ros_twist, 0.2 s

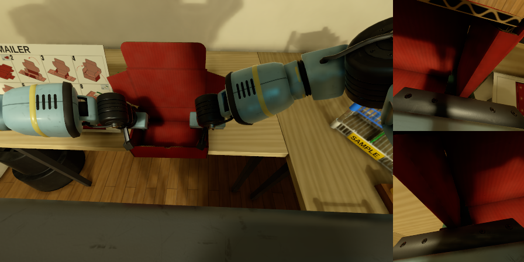R 538 -19 826, 42 0 -91, -1 100 -1, 9. L 527 230 826, 40 1 -91, -1 100 1, 9. Base. Head 2 56. Camera 170 3 1332, 56 2 -83, 4 -100 0

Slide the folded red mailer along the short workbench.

right_twist: {linear: {x: 0.012, y: -0.033, z: 0.020}, angular: {x: -0.01, y: 0.05, z: 0.00}}
right_gripper: {position: 0.008}
left_twist: {linear: {x: 0.029, y: -0.077, z: 0.000}, angular: {x: 0.00, y: 0.00, z: 0.00}}
left_gripper: {position: 0.007}
cmd_vel: {linear: {x: 0.000, y: 0.000}, angular: {z: 0.00}}
head: {pan: 0.00, tilt: 0.00}
